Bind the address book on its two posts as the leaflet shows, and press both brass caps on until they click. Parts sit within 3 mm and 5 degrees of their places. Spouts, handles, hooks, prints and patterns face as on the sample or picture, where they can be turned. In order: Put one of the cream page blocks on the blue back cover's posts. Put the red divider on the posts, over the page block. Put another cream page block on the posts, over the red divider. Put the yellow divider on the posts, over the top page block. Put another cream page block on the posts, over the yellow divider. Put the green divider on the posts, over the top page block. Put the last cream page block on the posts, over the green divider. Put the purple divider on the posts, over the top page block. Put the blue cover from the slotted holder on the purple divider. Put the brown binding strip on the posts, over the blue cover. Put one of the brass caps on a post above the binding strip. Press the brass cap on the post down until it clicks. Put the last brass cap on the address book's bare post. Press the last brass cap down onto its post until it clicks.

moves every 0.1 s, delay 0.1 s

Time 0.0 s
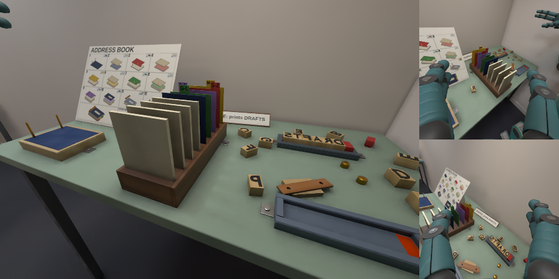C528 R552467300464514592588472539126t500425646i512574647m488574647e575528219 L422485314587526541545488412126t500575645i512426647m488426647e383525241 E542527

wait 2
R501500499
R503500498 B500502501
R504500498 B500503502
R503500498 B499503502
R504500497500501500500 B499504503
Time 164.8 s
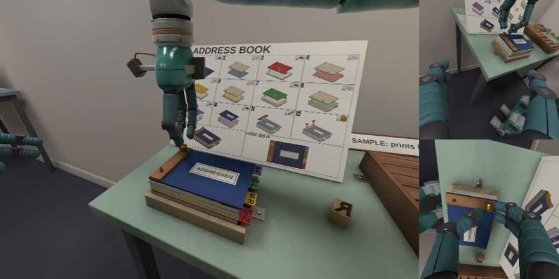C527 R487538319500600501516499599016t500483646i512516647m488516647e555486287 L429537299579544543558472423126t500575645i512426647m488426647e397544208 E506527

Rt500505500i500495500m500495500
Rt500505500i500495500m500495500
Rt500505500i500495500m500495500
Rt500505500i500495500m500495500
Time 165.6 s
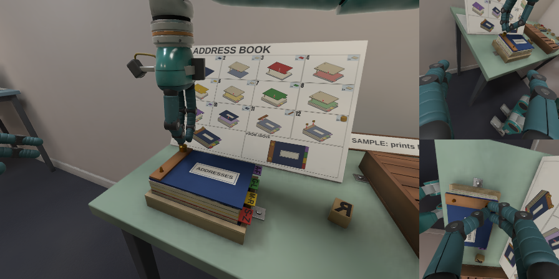C527 R487539319500600501516499599000t500494646i512506647m488506647e555486287 L429537299579544543558472423126t500575645i512426647m488426647e397544208 E506527

R500510500t500506497i500495498m500495498
R501512501t500503499i500498499m500497499
R501515502i500497499
R500515502t500504499
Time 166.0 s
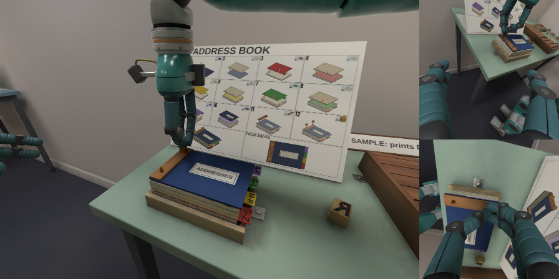C527 R487541319500600501516499599000t500496644i512504646m488504646e555486288 L429537299579544543558472423126t500575645i512426647m488426647e397544209 E506527

Ri500497499
hold
hold
R501510502
R502505502
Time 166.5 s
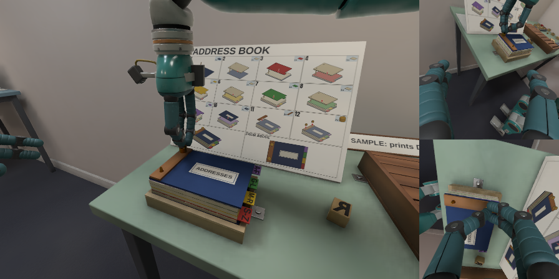C527 R486541319500600501516499599000t500496644i512504646m488504645e555487288 L429538299579544543558472423126t500575645i512426647m488426647e397544209 E506527

R507498501500499500500
R516491500500498500500
R529488499500497500500t500499500i500501500m500501500
R538491497500495500500t500490500i500509500m500509500
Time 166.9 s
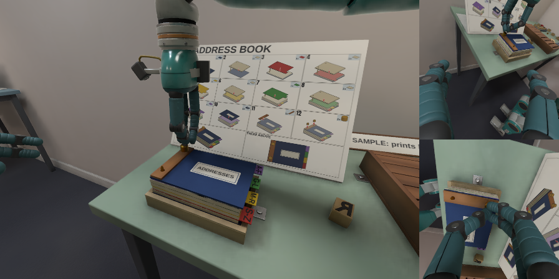C527 R490539319500600500514500599000t500496645i512504646m488504646e559486288 L429537299579544543558472423126t500575645i512426647m488426647e397544208 E506527

R543496495500494500500t500485500i500514500m500514500
R545498494500494500500t500486501
R545500494500494500500i500508501
R545501493500494500500e542498488
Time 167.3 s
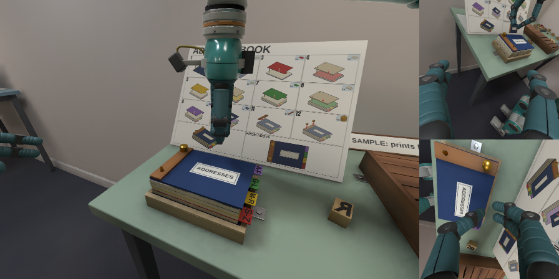C527 R505536318499600501507499600011t500485645i512514646m488514646e576486286 L429537299579544543558472423126t500575645i512426647m488426647e397544209 E506527

R544502492500494499500t500499500
R544503491499494499500
R544504491499494500500
R544504490499493500500
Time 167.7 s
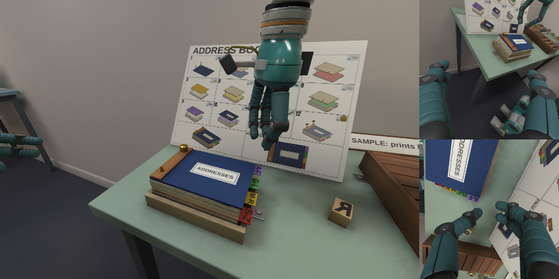C527 R527537314500600501497499600022t500480646i512519647m488518646e594486279 L429537299579544543558472423126t500575645i512426647m488426647e397544208 E506527

R544505489500493500500
R543505490500494500500
R543505490499494499500
R543505489499494499500
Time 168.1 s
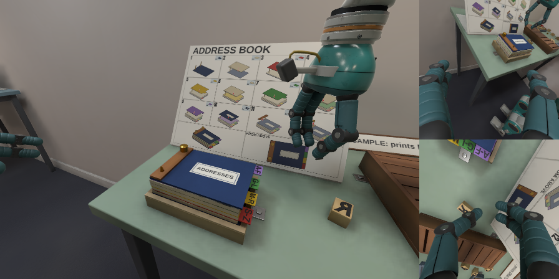C527 R546539310499600501487499599022t500480646i512519647m488519646e610486269 L429537299579544543558472423126t500575645i512426647m488426647e397544208 E506527

R543504489500494500500
R543503489500494500500
R544503489500494499500e525487470
R543503489500493500500
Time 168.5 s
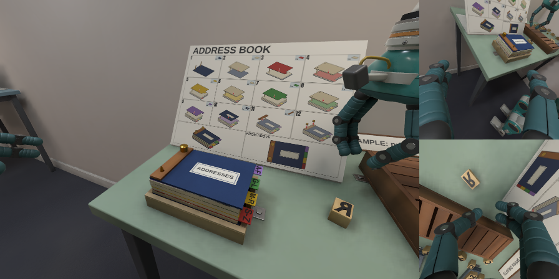C527 R562540306499600501479499598022t500480646i512519647m488519646e623483257 L429537299579544543558472423126t500575645i512426647m488426647e397544208 E506527

R543503489500493500500
R543502488499494500500
R543501488499494499500
R543501488500494499500
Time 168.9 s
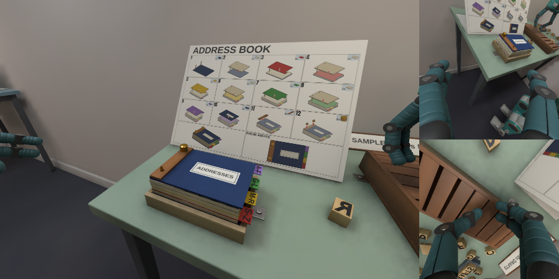C527 R583541301499600500469499595022t500480646i512519647m488519646e632477243 L429537299579544543558472423126t500575645i512426647m488426647e397544209 E506527

R542501488500494500500
R543501488500494500500
R543500489500494500500
R543500489500493499500
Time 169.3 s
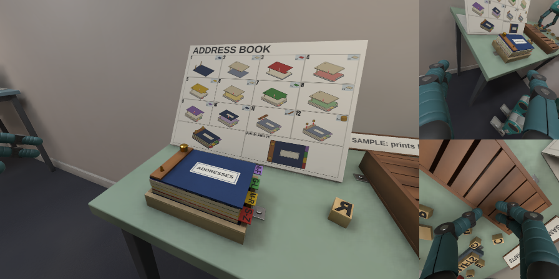C527 R602542296499600500460499592022t500480646i512519647m488519646e637470230 L429537299579544543558472423126t500575645i512426647m488426647e397544209 E506527

R543500488500493499500
R542500488500494500500
R543500489500494500500
R543501488500494499500
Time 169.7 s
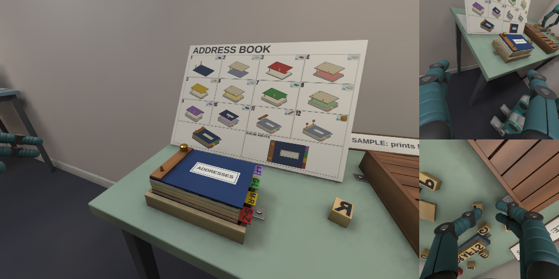C527 R619542292500600501452499588022t500480646i512519647m488519646e639464220 L429537299579544543558472423126t500575645i512426647m488426647e397544208 E506527

R543501488500493499500
R542502488500493500500
R542503488500494500500
R543504488500494499500
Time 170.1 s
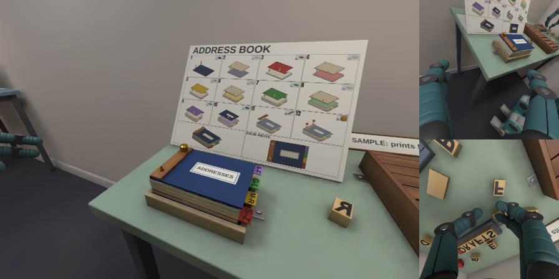C527 R639542286499600501443499582022t500480646i512519647m488519646e639459214 L429537299579544543558472423126t500575645i512426647m488426647e397544209 E506527

R543505488500493499500
R543505488500493499500
R542506488500494500500
R542508488499494500500
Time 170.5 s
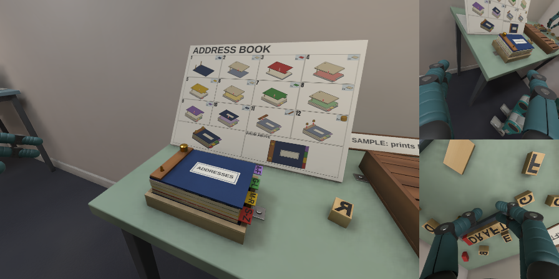C527 R658544281500600501436499577022t500480646i512519647m488519646e639459213 L429537299579544543558472423126t500575645i512426647m488426647e397544209 E506527

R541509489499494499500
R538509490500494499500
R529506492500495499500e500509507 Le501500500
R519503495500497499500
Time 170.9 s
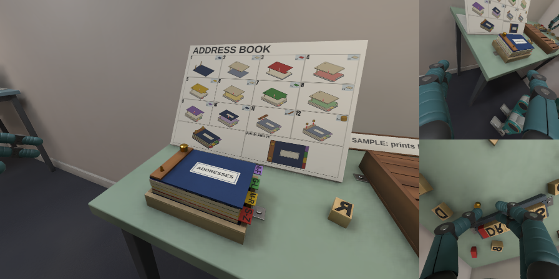C527 R676548276499600500429499571022t500480646i512519647m488519646e640465215 L429537299579544543558472423126t500575645i512426647m488426647e397544208 E506527

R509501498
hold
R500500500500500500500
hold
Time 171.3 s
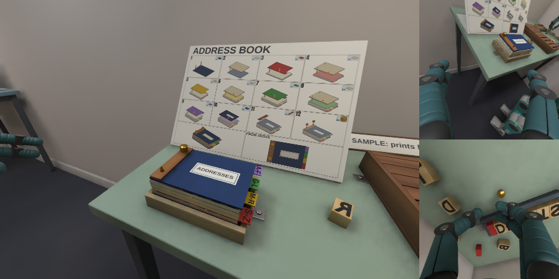C527 R681549275500600500427500569022t500480646i512519647m488519646e640467216 L429537299579544543558472423126t500575645i512426647m488426647e397544208 E506527

hold
R493503502
R486506503
R481508504
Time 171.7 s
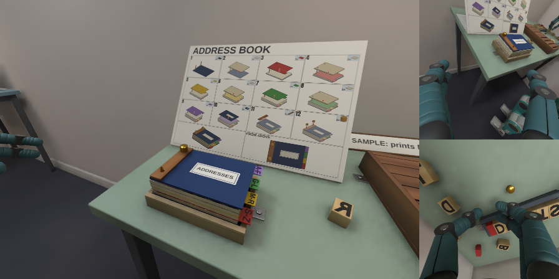C527 R680550275500600500427499569022t500480646i512519647m488519646e640467216 L429537299579544543558472423126t500575645i512426647m488426647e397544209 E506527

R479508505
R479510505
R481511504
R488515503
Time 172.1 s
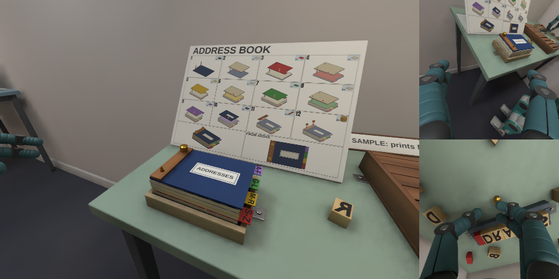C527 R671553277500600500427500569022t500480646i512519647m488519646e640465215 L429537299579544543558472423126t500575645i512426647m488426647e397544209 E506527

R495517501
R500514500
R501509500
hold
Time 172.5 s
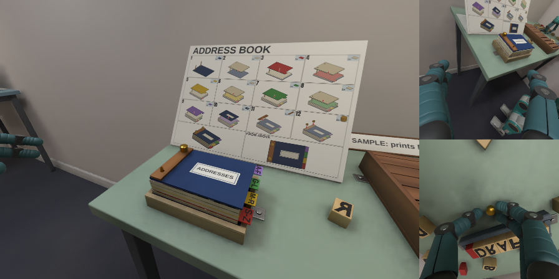C527 R668560277500600500427500569022t500480646i512519647m488519646e640468216 L429537299579544543558472423126t500575645i512426647m488426647e397544209 E506527

hold
hold
Rt500505500i500495500m500496500
hold
R500502500t500505500i500495500m500496500
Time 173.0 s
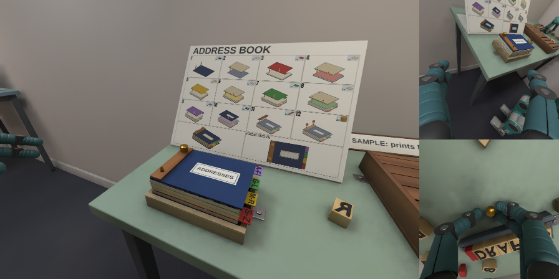C527 R668560278500600500427500569022t500480645i512518647m488518646e640469216 L429537299579544543558472423126t500575645i512426647m488426647e397544209 E506527

Rt500505500i500495500m500495500
Rt500505500i500495500
Rt500505500i500495500m500495500
Rt500501500i500495500m500495500
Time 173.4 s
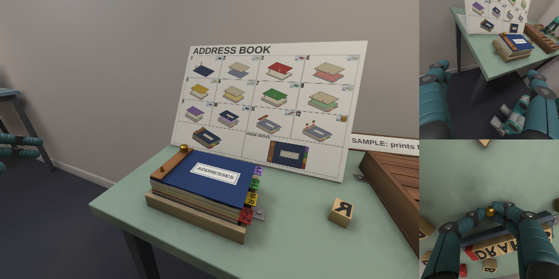C527 R668560278500600500427500569010t500486646i512512647m488513647e640469216 L429537299579544543558472423126t500575645i512426647m488426647e397544209 E506527

Rt500503499i500498499m500498499
Rt500507497i500496498m500497498
Rt500511495i500494497m500495497
Rt500511495m500494497
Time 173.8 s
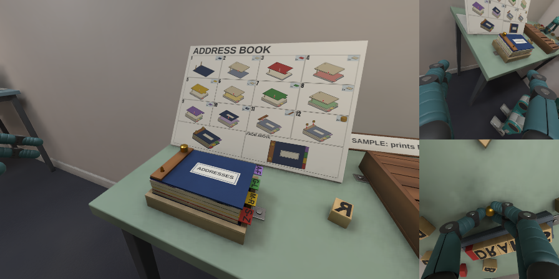C527 R668560277500600500427500569007t500486646i512510647m488511647e640469216 L429537299579544543558472423126t500575645i512426647m488426647e397544209 E506527

Rt500510496m500493497
Ri500494498
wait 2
R499498500
R499494500
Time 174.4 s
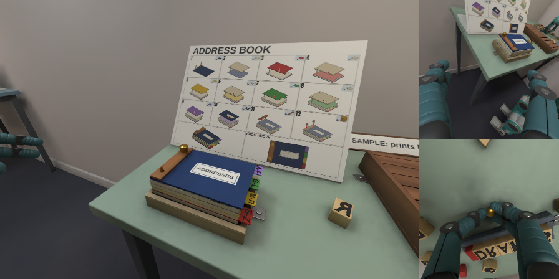C527 R668561278500600500427500569005t500488645i512510646m488511646e640469216 L429537299579544543558472423126t500575645i512426647m488426647e397544209 E506527

R496486500
R489480500
R479478500
R469479501
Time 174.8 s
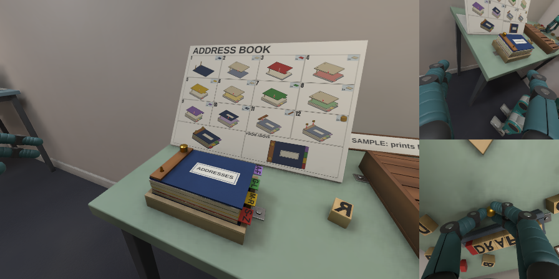C527 R666555277500600500427500569005t500488645i512510646m488511646e640465214 L429537299579544543558472423126t500575645i512426647m488426647e397544208 E506527

R461483503
R456486504
R453490505
R452491506
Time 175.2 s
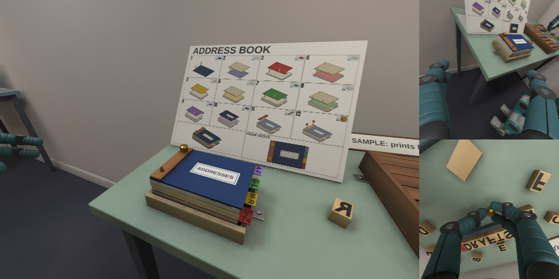C527 R650548278500600501427500569005t500488645i512510646m488511646e639457211 L429537299579544543558472423126t500575645i512426647m488426647e397544209 E506527

R451492507
R452493506
R454495506
R455495506
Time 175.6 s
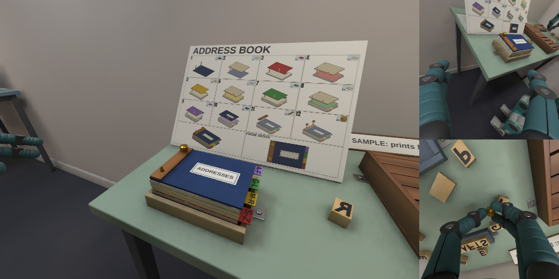C527 R629544281500600501427500569005t500488645i512510646m488511646e638456211 L429537299579544543558472423126t500575645i512426647m488426647e397544209 E506527

R455496507e501510514
R455496507
R454496507
R454497507500500501500
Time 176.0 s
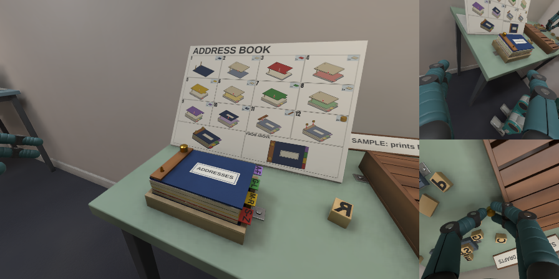C527 R609542284500600501427500569005t500488645i512510646m488511646e639461217 L429537299579544543558472423126t500575645i512426647m488426647e397544209 E506527

R453497507
R452497507
R452497507
R451497508
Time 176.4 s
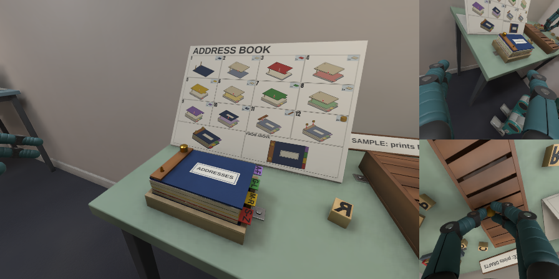C527 R589540286500600501427500568005t500488645i512510646m488511646e637470229 L429537299579544543558472423126t500575645i512426647m488426647e397544209 E506527

R451497508e482519541
R450497507
R451497507
R451498507
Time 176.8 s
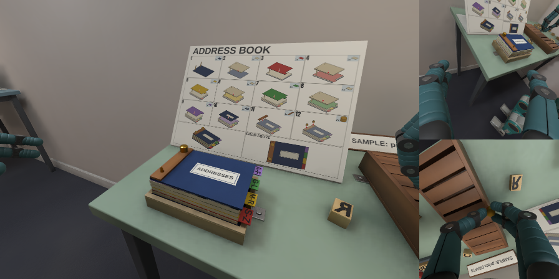C527 R570539289500600501427500568005t500488645i512510646m488511646e630479246 L429537299579544543558472423126t500575645i512426647m488426647e397544209 E506527

R451497508500500501500
R451497508
R451497508t500508497i500493497
R451497508
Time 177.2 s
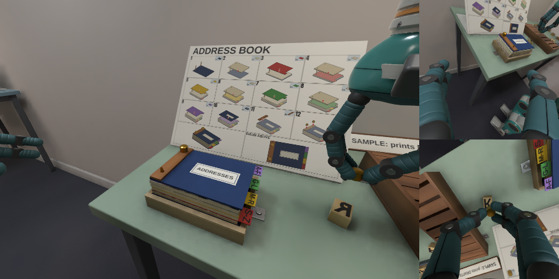C527 R546537293500600501427499568005t500488645i512510646m488511646e616486264 L429538299579544543558472423126t500575645i512426647m488426647e397544208 E506527

R451497508
R451497507
R450497507
R450497508e454497522
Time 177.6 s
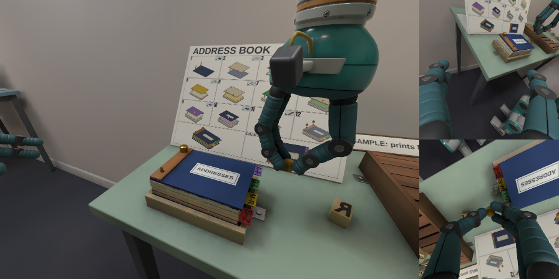C527 R525536296500600500427500568005t500488645i512510646m488511646e597488277 L429538299579544543558472423126t500575645i512426647m488426647e397544208 E506527

R450497508e453495519
R450497508
R450497508
R451497508
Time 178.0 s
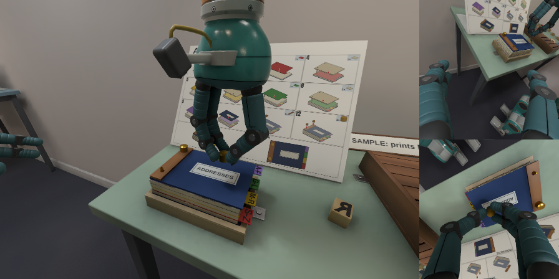C527 R503534299500600500427500568005t500488645i512510646m488511646e577487285 L429537299579544543558472423126t500575645i512426647m488426647e397544209 E506527

R456499507
R463501506500500501500
R476502504
R488503502
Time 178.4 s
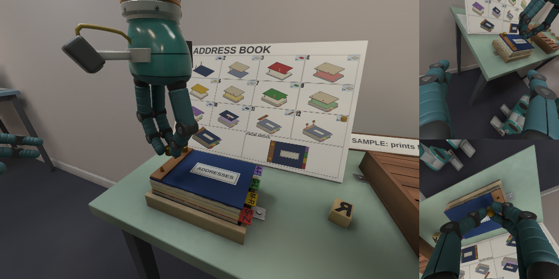C527 R484534302500600500427500568005t500488645i512510646m488511646e558485288 L429537299579544543558472423126t500575645i512426647m488426647e397544209 E506527

R496503501
hold
hold
hold
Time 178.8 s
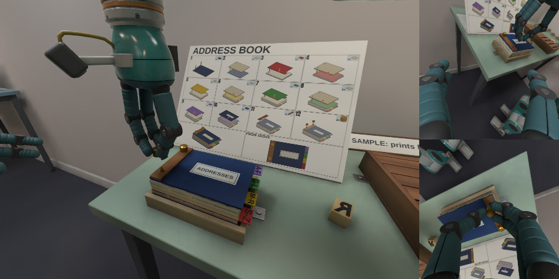C527 R481535302500600500427500568005t500488645i512510646m488511646e554486287 L429537299579544543558472423126t500575645i512426647m488426647e397544209 E506527

R500506500
R500512501
R500512500
R500509500
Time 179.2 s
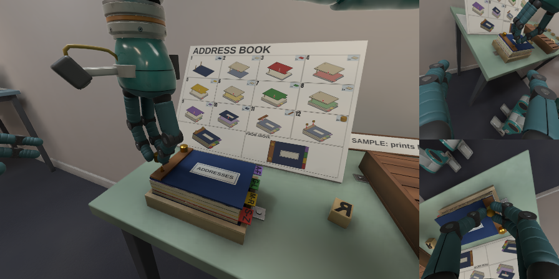C527 R481538302500600500427500568005t500488645i512510646m488511646e555487287 L429537299579544543558472423126t500575645i512426647m488426647e397544209 E506527

R500508500
R500507500
R500506500
R500505500
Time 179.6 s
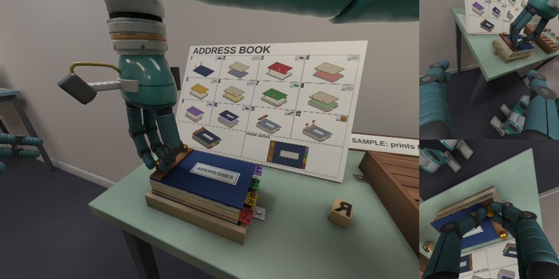C527 R481541302500600500427499568005t500488645i512510646m488511646e555489287 L429537299579544543558472423126t500575645i512426647m488426647e397544209 E506527

R500504500
hold
hold
hold
Rt500504499i500497499m500497499
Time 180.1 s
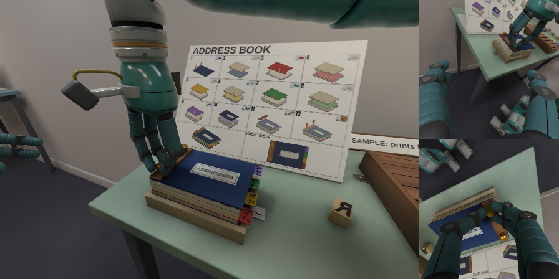C527 R481543302500600500427499568005t500488645i512510646m488511646e555490287 L429537299579544543558472423126t500575645i512426647m488426647e397544208 E506527

Rt500500499i500499500m500499500
Rt500499500i500502500m500502500
R500500499500500499500t500498500i500503500m500503500
Rt500497500i500504500m500504500
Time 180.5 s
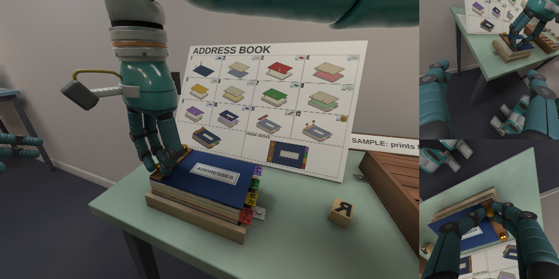C527 R481543302500600500427500568009t500486645i512511647m488512646e555490287 L429537299579544543558472423126t500575645i512426647m488426647e397544208 E506527

hold
hold
Ri500502500
R500498501t500499500
R500494501
